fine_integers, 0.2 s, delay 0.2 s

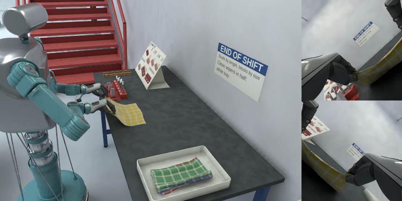R 444 -115 102, 70 1 -71, 71 1 70, 0, tips 15 39 125, 21 49 125, 3 47 125. L 443 94 102, 70 1 -71, -71 0 -70, 0, tips 15 -40 125, 24 -49 125, 4 -46 125. Base. Camera 259 -1284 834, 29 82 -49, 95 -32 2
44393,-11520,10215,17527,17772,7238,0,1478,3857,12489,2144,4939,12538,327,4734,12503,44309,9422,10151,-17644,17549,-7160,0,1504,-4009,12464,2352,-4876,12523,434,-4612,12506,0,0,0

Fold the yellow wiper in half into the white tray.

45213,-11494,11731,17824,18041,6953,0,1695,5757,11768,1967,3705,12062,418,4249,12250,44952,9376,11693,-17927,17852,-6829,35,1646,-5775,11742,1995,-3646,11974,498,-4068,12186,-5,0,0
